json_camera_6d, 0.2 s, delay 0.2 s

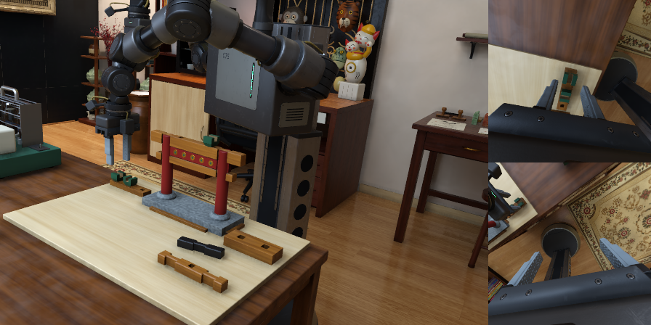R -331 -321 1309, -9 95 29, -60 -29 75, 110. L -341 -12 1143, -8 95 30, 56 -20 81, 44. Camera 1209, 9 -95 -30
{"right": {"position": [-0.331, -0.321, 1.309], "rotation": [-0.794, 0.104, -0.599, -0.601, -0.287, 0.746], "gripper": 0.110}, "left": {"position": [-0.341, -0.012, 1.143], "rotation": [-0.827, -0.233, 0.512, 0.557, -0.202, 0.806], "gripper": 0.044}}

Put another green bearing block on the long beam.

{"right": {"position": [-0.330, -0.321, 1.308], "rotation": [-0.794, 0.105, -0.599, -0.601, -0.287, 0.746], "gripper": 0.110}, "left": {"position": [-0.342, -0.003, 1.146], "rotation": [-0.826, -0.236, 0.512, 0.557, -0.199, 0.806], "gripper": 0.044}}
